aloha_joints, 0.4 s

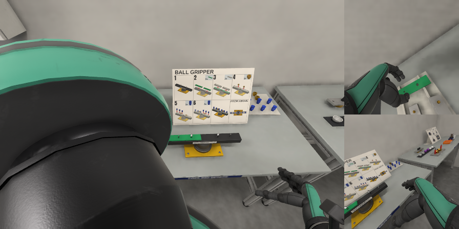R joints -7 12 -26 121 26 -53 44, 383 45 176, -1 76 -65, 100 2 0, 96, tips 15 -12 123, 21 106 124, 4 106 125, -13 107 122, -28 104 102. L joints -36 55 38 68 46 -42 32, 221 789 82, 2 2 -100, -45 -89 -2, 40, tips 15 -19 124, 24 -74 125, 6 -74 125, -10 -40 66, -21 -39 60. Torso joints 435. Base. Head 58 46. Camera 44 69 636, 37 59 -72, 85 -53 0
[-0.635, 0.952, 0.669, 1.179, 0.799, -0.726, 0.564, 0.42, 0.015, -0.019, 0.124, 0.024, -0.074, 0.125, 0.006, -0.074, 0.125, -0.010, -0.040, 0.066, -0.021, -0.039, 0.060, -0.119, 0.211, -0.447, 2.112, 0.449, -0.926, 0.760, 1.00, 0.015, -0.012, 0.123, 0.021, 0.106, 0.124, 0.004, 0.106, 0.125, -0.013, 0.107, 0.122, -0.028, 0.104, 0.102, 0.435, 0.000, 0.000, 0.000, 1.011, 0.801]

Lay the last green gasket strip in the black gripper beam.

[-0.545, 0.964, 0.565, 1.051, 0.859, -0.635, 0.460, 0.42, 0.015, -0.019, 0.124, 0.024, -0.074, 0.125, 0.006, -0.075, 0.125, -0.010, -0.040, 0.067, -0.021, -0.039, 0.060, -0.119, 0.211, -0.447, 2.112, 0.450, -0.926, 0.760, 1.00, 0.015, -0.012, 0.123, 0.021, 0.106, 0.124, 0.004, 0.106, 0.125, -0.013, 0.107, 0.122, -0.028, 0.104, 0.102, 0.435, 0.000, 0.000, 0.000, 1.010, 0.800]
